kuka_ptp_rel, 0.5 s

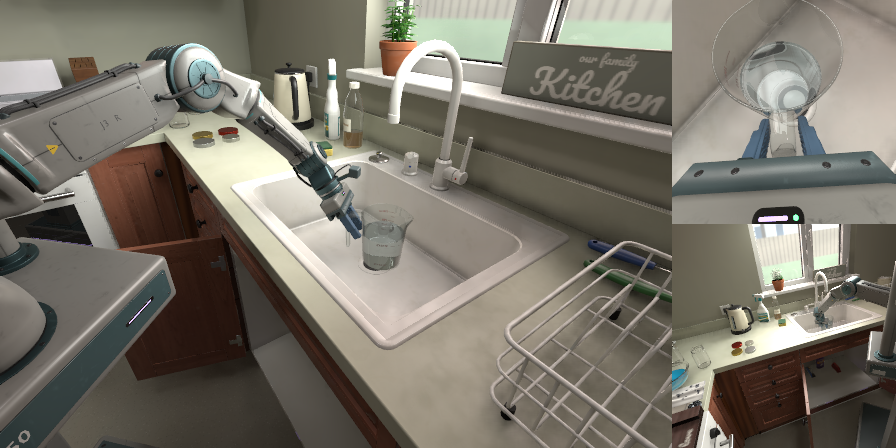R joints -70 70 -7 65 138 -42 102, 449 582 828, 57 -4 -82, -6 -100 1, 36. Torso joints 581. Camera 541 -181 1318, -16 84 -52, 98 19 0

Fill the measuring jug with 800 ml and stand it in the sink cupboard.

PTP_REL {A1 0.34, A2 0.34, A3 0.21, A4 -0.54, A5 0.02, A6 -0.17, A7 -0.39}
GRIP(6.1)
